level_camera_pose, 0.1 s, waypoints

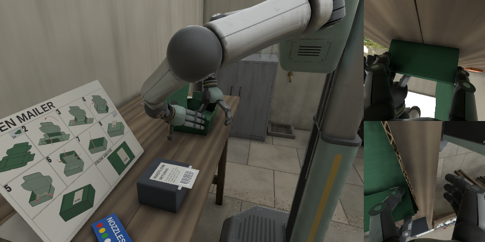R 135 411 851, 12 92 -38, 92 -25 -31, 85, tips 0 -52 145, 23 51 147, 0 50 146, -23 51 146. L 11 401 850, 42 56 71, -89 13 43, 126, tips 0 76 145, 23 -74 147, 0 -76 146, -23 -73 147. Base. Camera 460, -1 43 90, 100 1 0
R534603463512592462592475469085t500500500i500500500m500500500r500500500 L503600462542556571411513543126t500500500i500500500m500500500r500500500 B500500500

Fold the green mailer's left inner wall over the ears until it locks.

R534603463513592462592474469085 L504602462540557572410510543118t500491504i500500499m500520506r500503501
